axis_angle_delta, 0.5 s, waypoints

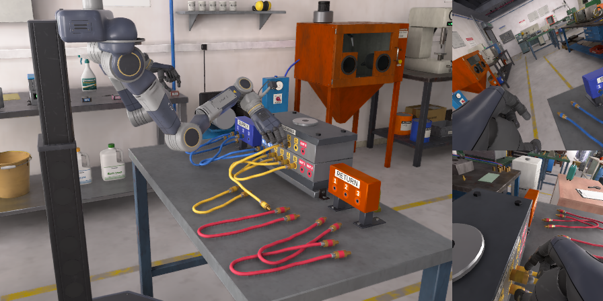R 613 -181 997, 47 -2 -88, -4 -100 0, 20, tips 15 24 124, 15 72 126, 6 45 70, -10 40 61, -22 39 56. L 395 453 1105, 37 -20 -91, -93 -17 -34, 19, tips 15 -23 124, 15 -71 125, 6 -43 74, -10 -40 66, -21 -39 60. Base. Camera -101 -1489 1445, 34 89 -31, 93 -36 0

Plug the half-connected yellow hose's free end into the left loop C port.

right position: -2.0 -0.7 2.3; rotation: -0.63 0.09 -0.77 4.5; gripper: 2.0; thumb: 0.0 0.0 0.0; index: 0.0 -0.1 0.0; middle: 0.0 0.0 0.3; ring: 0.0 0.0 0.4; little: 0.0 0.0 0.4
left position: 0.0 0.0 0.0; gripper: 1.9; thumb: 0.0 0.0 0.0; index: 0.0 0.0 0.0; middle: 0.0 0.0 0.0; ring: 0.0 0.0 0.0; little: 0.0 0.0 0.0
base: 0.0 0.0 0.0
